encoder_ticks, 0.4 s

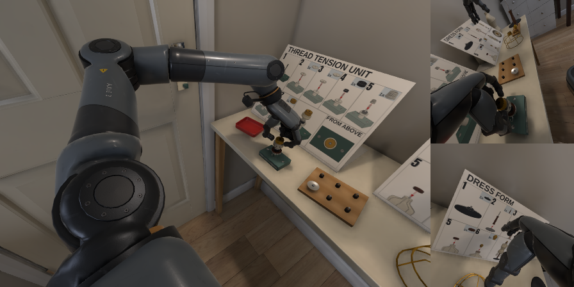R joints 95 67 -66 94 -108 95 -107, 592 -162 228, 0 0 -100, 88 -48 0, 96, tips 17 -13 122, 29 106 123, 6 107 125, -18 107 121. L joints 78 90 -76 108 126 -55 -43, 547 258 78, -2 0 -100, -37 93 1, 17, tips 17 -23 108, 26 -69 109, 6 -44 75, -13 -40 67. Torso joints 470. Camera 105 63 471, 49 55 -67, 75 -66 0
3128,2811,1297,3121,814,3132,835,96,17,-13,122,29,106,123,6,107,125,-18,107,121,2936,3074,1179,3277,3487,1422,1554,17,17,-23,108,26,-69,109,6,-44,75,-13,-40,67,470

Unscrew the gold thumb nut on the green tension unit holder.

3129,2811,1297,3121,814,3133,835,96,17,-13,122,29,106,124,6,107,125,-18,107,121,2914,2935,1248,3086,3580,1144,1185,11,17,-28,107,26,-64,108,6,-44,76,-13,-40,68,470
